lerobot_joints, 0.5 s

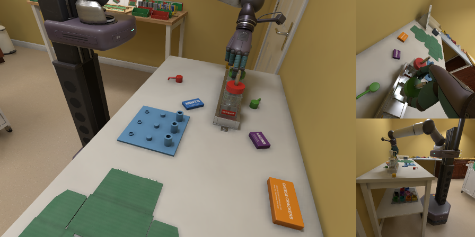R joints -45 81 -80 74 44 70 74, 623 -29 998, 1 1 -100, -6 -100 -1, 49, tips 16 15 124, 24 79 125, 6 79 125, -10 42 56, -22 42 51. Torso joints 781. Base. Camera 582 -708 1289, -18 76 -63, 96 28 7
{"j1.pos": -44.9, "j2.pos": 81.2, "j3.pos": -80.1, "j4.pos": 74.2, "j5.pos": 43.8, "j6.pos": 69.7, "j7.pos": 74.3, "grip.pos": 51, "thumb_x.pos": 15.7, "thumb_y.pos": 14.8, "thumb_z.pos": 124.0, "index_x.pos": 24.0, "index_y.pos": 78.8, "index_z.pos": 125.1, "middle_x.pos": 6.1, "middle_y.pos": 79.1, "middle_z.pos": 124.5, "ring_x.pos": -10.1, "ring_y.pos": 42.4, "ring_z.pos": 56.0, "little_x.pos": -22.0, "little_y.pos": 42.1, "little_z.pos": 50.9, "t1.pos": 781.0, "forward.pos": 0.0, "left.pos": 0.0, "turn_left.pos": 0.0}

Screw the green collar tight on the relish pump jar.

{"j1.pos": -33.2, "j2.pos": 84.4, "j3.pos": -80.7, "j4.pos": 54.8, "j5.pos": 44.8, "j6.pos": 96.9, "j7.pos": 106.4, "grip.pos": 36, "thumb_x.pos": 18.2, "thumb_y.pos": 43.9, "thumb_z.pos": 117.2, "index_x.pos": 22.5, "index_y.pos": 63.9, "index_z.pos": 122.5, "middle_x.pos": 5.8, "middle_y.pos": 63.5, "middle_z.pos": 121.4, "ring_x.pos": -10.2, "ring_y.pos": 42.6, "ring_z.pos": 55.8, "little_x.pos": -21.4, "little_y.pos": 41.6, "little_z.pos": 51.2, "t1.pos": 779.6, "forward.pos": 0.1, "left.pos": 0.1, "turn_left.pos": 0.0}
